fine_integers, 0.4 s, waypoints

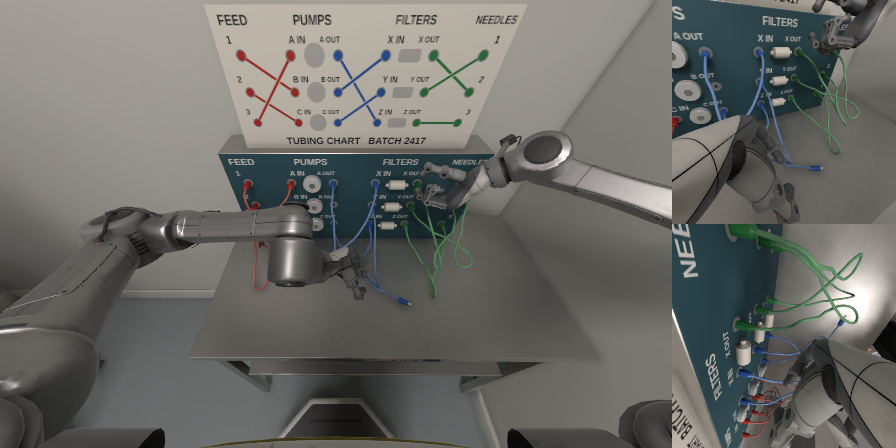R 599 -205 351, 40 91 -5, -9 -1 -100, 17, tips 16 27 122, 18 74 124, 7 47 80, -11 44 71. L 409 -71 190, -24 -56 -79, -97 16 18, 17, tips 16 -27 122, 17 -74 123, 7 -47 80, -11 -43 72. Base. Head 0 46. Camera 136 -2 684, 69 0 -72, 0 -100 0
59943,-20452,35149,-15778,3982,-2612,1696,1587,2712,12171,1787,7382,12357,695,4673,7967,-1075,4376,7133,40883,-7078,19034,16906,-18770,3605,1688,1586,-2732,12212,1740,-7383,12350,683,-4697,8034,-1067,-4294,7172,0,0,0,7,8017

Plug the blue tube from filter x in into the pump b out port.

54406,-25794,37937,-15688,941,-768,1740,1554,2673,12159,1777,7402,12323,624,4686,7926,-1078,4394,7098,41262,-15025,10278,16195,-21425,3989,1675,1619,-2734,12217,1788,-7376,12344,681,-4705,8051,-1069,-4292,7179,-2,-4,-3,2,8016
